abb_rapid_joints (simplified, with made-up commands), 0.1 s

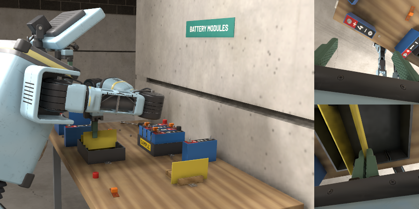R joints 108 23 -83 129 85 -98 122, 331 -55 94, 0 -1 -100, -30 -95 1, 2. L joints 145 67 -86 104 -71 116 -138, 426 384 321, 0 0 -100, 0 -100 0, 110. Torso joints 400. Base. Camera -476 -1334 495, 66 73 -17, 74 -67 3
T_ROB_R: MoveAbsJ [108.1,23.3,-83.4,128.6,85.4,-97.8,121.8], v10, fine, tool0;
T_ROB_R: g_MoveTo 2.3;
T_ROB_L: MoveAbsJ [144.8,66.8,-85.7,104.0,-70.8,115.5,-138.0], v10, fine, tool0;
T_ROB_L: g_MoveTo 110.0;
Set_torso [400.5];
Set_base [0.0,0.0,0.0];

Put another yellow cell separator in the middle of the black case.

T_ROB_R: MoveAbsJ [106.4,23.5,-85.2,128.5,82.5,-96.8,121.4], v150, fine, tool0;
T_ROB_R: g_MoveTo 0.3;
